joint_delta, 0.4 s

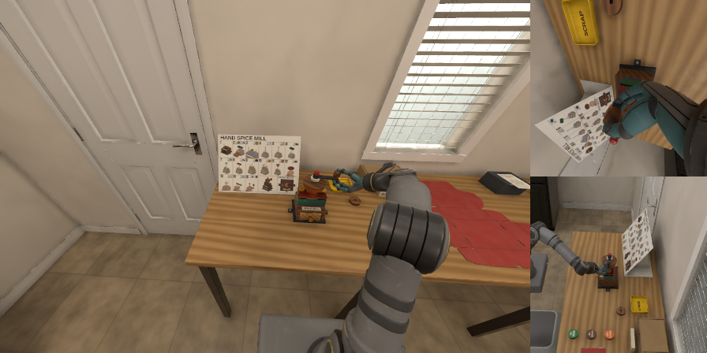R joints 11 26 -23 90 70 70 77, 585 -85 229, 72 69 3, 0 4 -100, 34, tips 13 16 104, 20 63 105, 5 63 105. Torso joints 538. Base. Camera 25 164 662, 78 5 -63, 6 -100 0

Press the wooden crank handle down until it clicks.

R500500500500500500500484t505542481i498477493m499478491 B500500500
